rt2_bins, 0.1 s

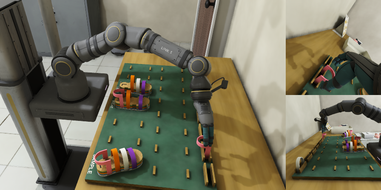R 606 -269 108, 16 0 -99, -1 -100 0, 63, tips 13 1 104, 18 77 105, 4 77 105. Base. Camera 448 -790 650, -8 79 -61, 99 10 1

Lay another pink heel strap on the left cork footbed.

0 128 128 128 128 128 128 54 128 128 128 128 128 128 128 128 128 128 128 128
